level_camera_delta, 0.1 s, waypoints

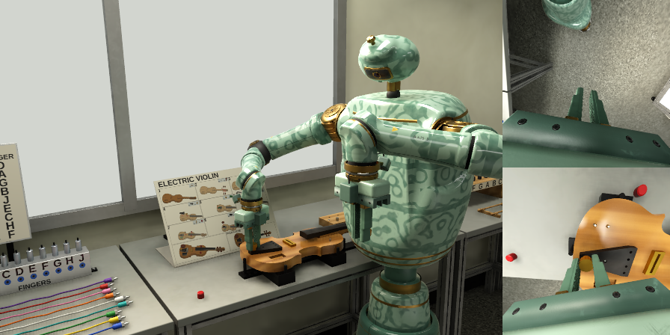R -13 586 1415, 0 100 0, 68 0 74, 23. L 213 370 936, 0 100 0, 53 0 -85, 13. Base. Camera 684, -1 23 97, 100 3 0

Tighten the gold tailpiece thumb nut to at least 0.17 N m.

R500499500500503500477 L499500501500501500500 B500500501
